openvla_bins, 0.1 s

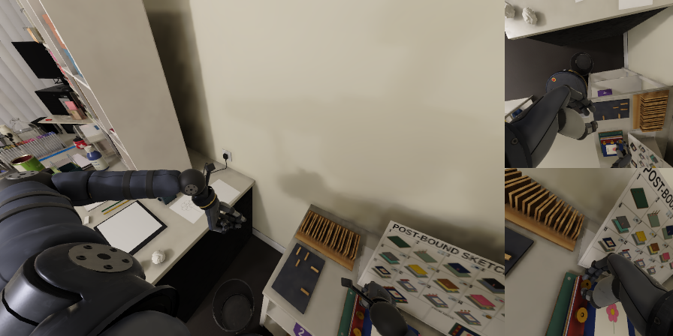R 397 471 601, -1 76 65, 74 -43 52, 13, tips 14 33 123, 24 61 125, 6 61 125, -10 42 56, -22 41 51. L -42 181 571, 87 44 24, 48 -64 -60, 17, tips 15 -31 125, 24 -62 126, 6 -63 125, -10 -40 66, -21 -39 60. Base. Camera 809, 0 -77 -64

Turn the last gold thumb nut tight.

128 128 128 129 163 157 0 128 128 128 128 128 128 128 128 128 128 128 128 128 128 128 128 128 128 128 128 128 44 128 128 128 128 128 128 128 128 128 128 128 128 128 128 128 128 128 128
